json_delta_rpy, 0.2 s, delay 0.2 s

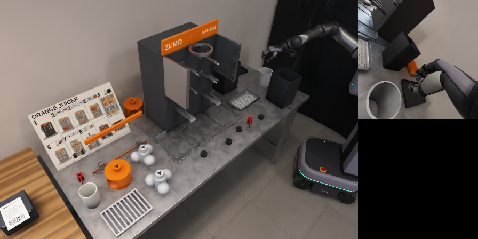R 641 -39 907, 37 13 -92, 89 24 39, 18, tips 13 24 105, 18 55 105, 3 55 105, -10 56 102. Base. Camera 570 1588 1775, 29 -68 -68, -92 -39 0

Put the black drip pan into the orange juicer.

{"base": {"forward": 20.5, "left": -52.4, "turn_left": 2.4}}
